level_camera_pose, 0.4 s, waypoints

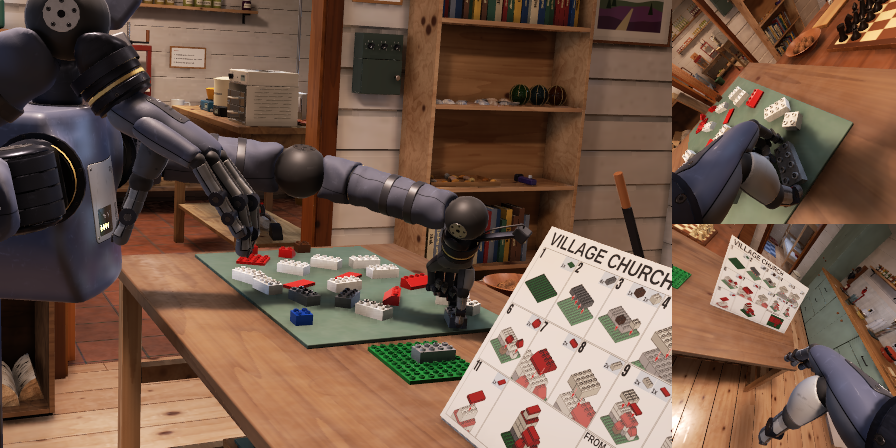R -134 187 851, 0 100 0, 100 0 -2, 96, tips 15 -12 123, 21 106 124, 4 106 125, -13 107 122, -28 104 102. L 242 468 1607, 0 100 0, 4 0 -100, 46, tips 15 -9 124, 15 -97 126, 6 -44 74, -10 -40 66, -21 -39 60. Base. Camera 1295, 1 19 98, 100 -5 0
R467547463500600500600500498096t500500500i500500500m500500500r500500500l500500500 L560617652500600500504500400046t500500500i500500500m500500500r500500500l500500500 B500500500

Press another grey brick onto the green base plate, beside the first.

L560617652500600500504500400043t500495500i500494499
